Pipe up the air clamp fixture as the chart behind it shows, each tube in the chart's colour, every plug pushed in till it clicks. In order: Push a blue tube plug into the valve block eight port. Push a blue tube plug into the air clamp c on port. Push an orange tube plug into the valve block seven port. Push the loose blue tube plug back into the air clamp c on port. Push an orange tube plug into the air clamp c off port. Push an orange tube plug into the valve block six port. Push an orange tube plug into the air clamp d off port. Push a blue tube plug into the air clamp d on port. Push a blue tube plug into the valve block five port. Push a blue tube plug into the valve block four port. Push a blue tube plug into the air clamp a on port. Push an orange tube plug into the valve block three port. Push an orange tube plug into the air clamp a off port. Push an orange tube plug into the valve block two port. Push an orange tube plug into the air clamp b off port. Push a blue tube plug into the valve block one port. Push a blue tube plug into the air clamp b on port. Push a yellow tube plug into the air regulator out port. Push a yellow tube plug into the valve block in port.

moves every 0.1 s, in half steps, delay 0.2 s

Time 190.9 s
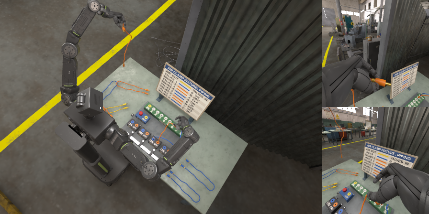C564 R553803372447582522538500592014t512521604i513558605m506536563r491534555l482533550e516786291 L464742501548571449427500432000t503470603i515453605m505462552r491464547l481465542e387756461

hold
hold
Lt515473488
hold
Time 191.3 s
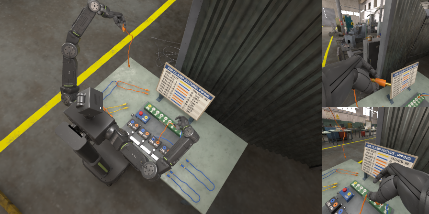C564 R553803372447582522538500592014t512521604i513558605m506536563r491534555l482533550e516786291 L464742501548571449427500432000t504470603i515453605m505462552r491464547l481465542e387756461

hold
Lt515472487i504525487
hold
hold
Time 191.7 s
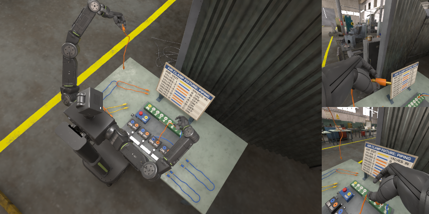C564 R553803372447582522538500592014t512521604i513558605m506536563r491534555l482533550e516786291 L464742501548571449427500432001t505471604i515453605m505462552r491464547l481465542e387756461

hold
hold
Lt503471486
Lt500472486
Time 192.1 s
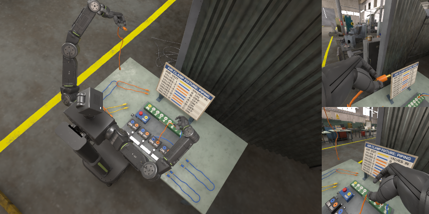C564 R553803372447582522538500592014t512521604i513558605m506536563r491534555l482533550e516786291 L464742501548571449427500432003t514472605i513451606m505462552r491464547l481465542e387756461

hold
Lt499472487i506527486
hold
Lt498473487 B500499500
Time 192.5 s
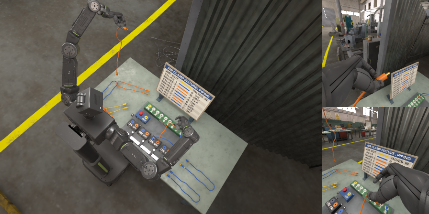C564 R553803372447582522538500592014t512521604i513558605m506536563r491534555l482533550e516786291 L464742501548571449427500432002t517471604i513451606m505462552r491464547l481465542e387756461

B500491500
B500479500
B500467500
B500458499
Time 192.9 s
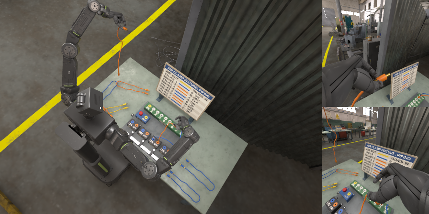C564 R553802371447582522538500592014t512521604i513558605m506536563r491534555l482533550e517786291 L464742501548571448427500432002t514471604i513451606m505462552r491464547l481465542e388756460

B500451499
B500447500
B500448500
B500452499
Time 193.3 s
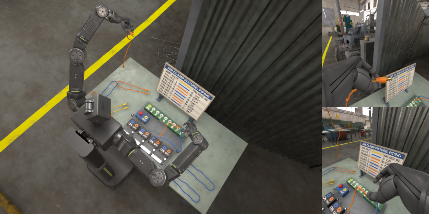C564 R568803360447582522539500592014t512521604i513558605m506536563r491534555l482533550e530787280 L479742490548571448427500432002t508471604i513451606m505462552r491464547l481465542e402756450

B500460499
B500470500
B500482500
L487500505
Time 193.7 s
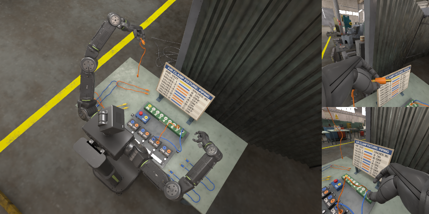C564 R585803347447582522539500592014t512521604i513558605m506536563r491534555l482533550e547786267 L496742476548571449427500432001t507470604i513451606m505462552r491464547l481465542e419756437

Lt509474488i506527485
hold
hold
hold
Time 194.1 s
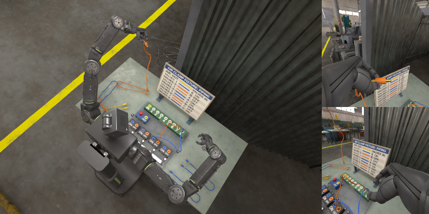C564 R588803344447582522539500592014t512521604i513558605m506536563r491534555l482533550e550786264 L499742474548571449427500432001t507470604i513451606m505462552r491464547l481465542e422756435

hold
hold
Lt510472488
hold
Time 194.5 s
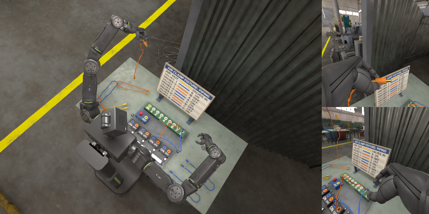C564 R588803344447582522539500592014t512521604i513558605m506536563r491534555l482533550e550786264 L499742474548571448427500432002t507471604i513452605m505462552r491464547l481465542e422756435

hold
hold
hold
hold
